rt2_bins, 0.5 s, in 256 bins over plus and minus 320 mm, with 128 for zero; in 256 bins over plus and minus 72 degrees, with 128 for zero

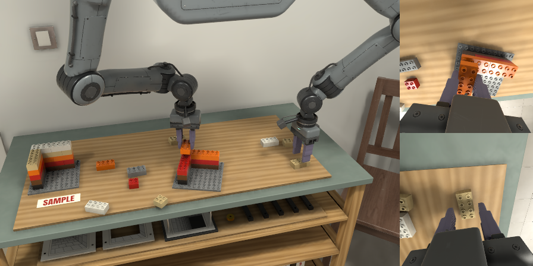R 104 -344 57, 0 0 -100, -100 -9 0, 47. L 194 47 115, 0 1 -100, -38 -92 0, 31. Base. Camera -861 287 787, 83 -23 -50, -27 -96 -1

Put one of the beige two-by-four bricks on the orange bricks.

0 128 128 118 128 128 128 237 128 128 121 128 128 128 254 128 128 128
